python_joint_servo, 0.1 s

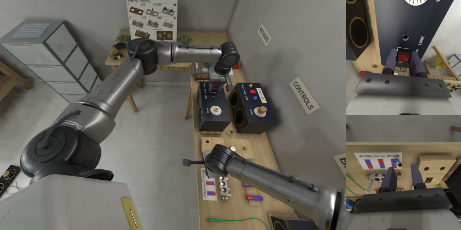R joints 104 0 -127 112 86 -50 -47, 372 48 72, 5 4 -100, 39 92 5, 36. L joints 87 44 -89 77 88 -88 -92, 622 320 179, 0 -1 -100, -82 57 -1, 32. Torso joints 320. Base. Camera 196 57 653, 27 43 -86, 84 -54 0
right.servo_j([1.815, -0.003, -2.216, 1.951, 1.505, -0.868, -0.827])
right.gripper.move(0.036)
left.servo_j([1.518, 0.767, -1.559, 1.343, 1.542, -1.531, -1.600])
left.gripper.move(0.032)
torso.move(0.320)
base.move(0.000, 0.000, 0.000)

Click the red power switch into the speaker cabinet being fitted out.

right.servo_j([1.786, 0.007, -2.253, 1.939, 1.537, -0.857, -1.077])
left.servo_j([1.519, 0.767, -1.559, 1.343, 1.543, -1.532, -1.600])
left.gripper.move(0.000)
